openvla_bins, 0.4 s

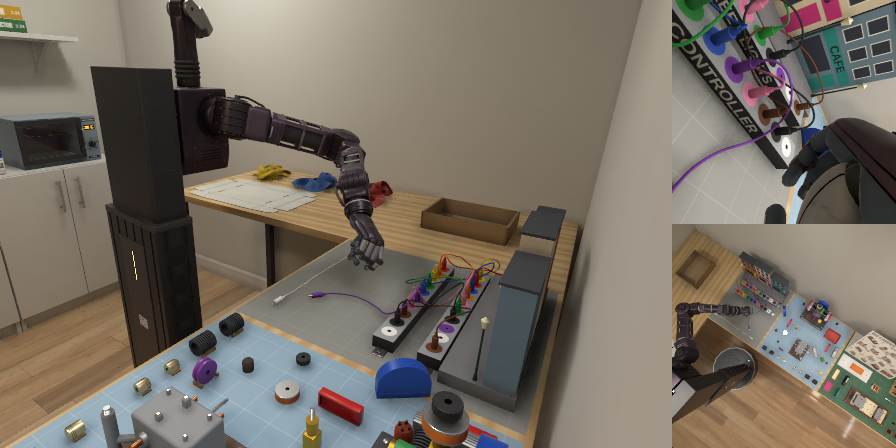R 52 97 894, -37 93 -1, 69 27 -67, 9, tips 15 24 91, 14 55 92, 5 37 62, -9 34 55, -18 33 50. Base. Camera 490, 3 -94 -35

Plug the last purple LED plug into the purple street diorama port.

102 129 137 113 170 165 27 128 128 128 128 128 128 128 128 128 128 128 128 128 128 128 128 128 128
